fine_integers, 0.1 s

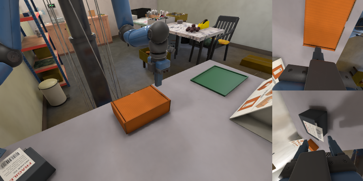R 455 -450 112, 43 65 -63, -58 -34 -74, 68. L 491 189 144, 3 -1 -100, -100 0 -3, 0. Base. Camera 884 -120 495, -71 34 -61, 49 87 -9
45475,-45026,11155,-20421,9625,-1507,6792,49064,18944,14365,-22102,22064,-441,0,0,0,0

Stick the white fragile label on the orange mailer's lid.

45853,-44659,10814,-20370,9645,-1558,6792,49049,18922,14368,-22097,22058,-412,16,-1,1,1
